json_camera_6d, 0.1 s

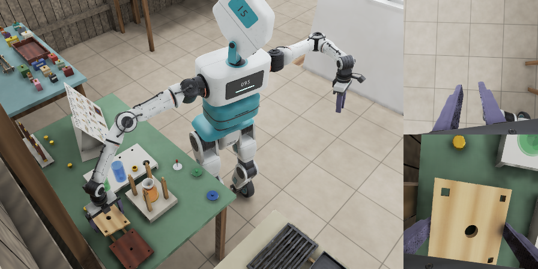R -433 401 1513, 3 70 72, 73 -50 47, 127. L 706 -135 1648, 17 76 63, -59 59 -55, 32. Base. Camera 2112, -3 -70 -72
{"right": {"position": [-0.433, 0.401, 1.513], "rotation": [-0.686, -0.509, 0.520, 0.727, -0.504, 0.466], "gripper": 0.127}, "left": {"position": [0.706, -0.135, 1.648], "rotation": [0.787, 0.280, -0.549, -0.593, 0.589, -0.549], "gripper": 0.032}, "base": [0.000, 0.000, 0.000]}

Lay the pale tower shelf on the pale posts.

{"right": {"position": [-0.423, 0.362, 1.474], "rotation": [-0.781, -0.425, 0.459, 0.624, -0.570, 0.534], "gripper": 0.122}, "left": {"position": [0.706, -0.135, 1.649], "rotation": [0.787, 0.280, -0.549, -0.593, 0.589, -0.549], "gripper": 0.032}, "base": [0.000, 0.000, 0.000]}
